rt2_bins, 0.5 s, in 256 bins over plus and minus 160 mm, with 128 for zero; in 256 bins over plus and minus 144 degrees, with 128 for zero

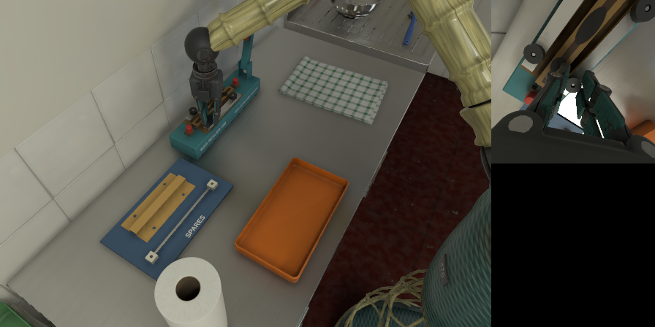R 799 -359 93, -1 0 -100, -99 -10 1, 21. Base. Camera 520 365 832, 15 -60 -78, -97 -23 -1

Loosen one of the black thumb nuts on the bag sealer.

0 128 128 128 128 128 86 181 128 128 128
